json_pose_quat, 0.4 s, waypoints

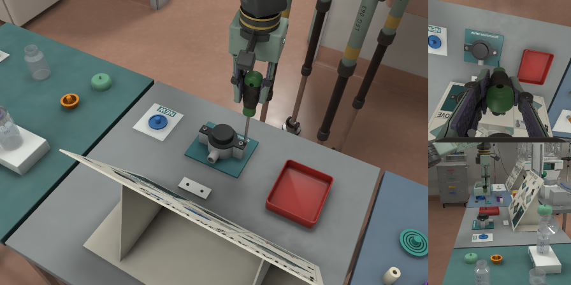R 668 224 236, -2 0 -100, -48 88 1, 31. Camera 1087 562 734, -44 -46 -77, -74 68 2
{"arm": {"position": [0.668, 0.224, 0.236], "rotation": [0.007, 0.248, -0.969, -0.004], "gripper": 0.031}}

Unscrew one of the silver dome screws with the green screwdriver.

{"arm": {"position": [0.659, 0.206, 0.235], "rotation": [0.008, -0.180, -0.984, -0.009], "gripper": 0.021}}
